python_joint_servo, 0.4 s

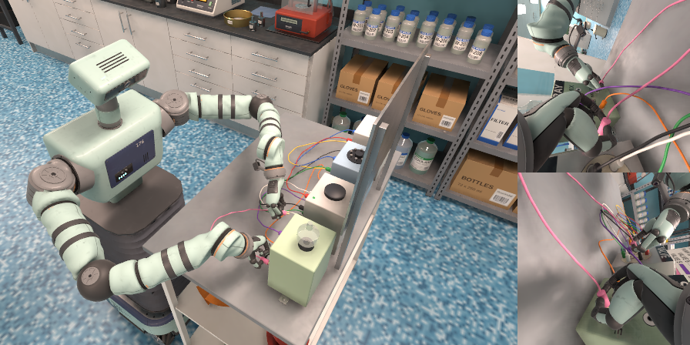R joints 81 38 -53 80 98 -66 -29, 629 -13 44, 44 1 -90, -2 100 0, 3, tips 14 28 91, 15 49 91, 6 38 53. L joints 80 61 -55 103 93 -64 -7, 599 129 87, 45 12 -89, -26 97 0, 4, tips 15 -27 91, 15 -48 91, 5 -38 53. Torso joints 186. Base. Camera 881 -459 864, -39 62 -68, 84 54 1
right.servo_j([1.406, 0.660, -0.926, 1.404, 1.715, -1.155, -0.507])
right.gripper.move(0.003)
right.move_thumb(0.014, 0.028, 0.091)
right.move_index(0.015, 0.049, 0.091)
right.move_middle(0.006, 0.038, 0.053)
left.servo_j([1.389, 1.071, -0.962, 1.790, 1.630, -1.111, -0.119])
left.gripper.move(0.004)
left.move_thumb(0.015, -0.027, 0.091)
left.move_index(0.015, -0.048, 0.091)
left.move_middle(0.005, -0.038, 0.053)
torso.move(0.186)
base.move(0.000, 0.000, 0.000)

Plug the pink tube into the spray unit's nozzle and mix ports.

right.servo_j([1.422, 0.637, -0.915, 1.332, 1.774, -1.181, -0.557])
right.gripper.move(0.000)
right.move_thumb(0.015, 0.033, 0.089)
right.move_index(0.016, 0.043, 0.087)
left.gripper.move(0.000)
left.move_thumb(0.014, -0.032, 0.089)
left.move_index(0.016, -0.043, 0.088)
left.move_middle(0.005, -0.038, 0.052)
